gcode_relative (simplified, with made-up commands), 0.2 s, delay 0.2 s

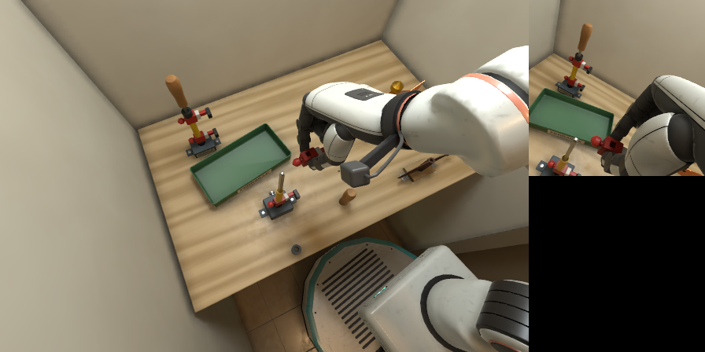R 513 140 285, 3 15 -99, 99 -17 0, 4, tips 22 49 176, 23 84 178, 10 64 89, -15 61 80, -31 59 73. Base. Camera 376 336 711, 32 -21 -92, -57 -82 -1

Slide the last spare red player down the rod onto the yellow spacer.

G91 G1 X4.0 Y22.0 Z-1.4 A-0.9 B0.2 C-1.2 S0.0
M100 (thumb) 1.0 -0.9 0.9
M100 (index) -0.2 1.1 0.3
